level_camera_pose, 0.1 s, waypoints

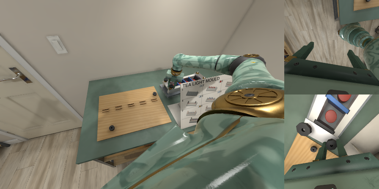R 224 502 528, 0 100 0, 92 0 -40, 31. L -417 269 -9, 0 100 0, 99 0 -13, 110. Base. Head -37 49. Camera 1466, 0 75 66, 100 0 0
R556625382500600500592500460031 L396567248500600500599500487110 B500500500 E500500

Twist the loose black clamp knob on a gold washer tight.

R556625383500600500592500460045 E504500
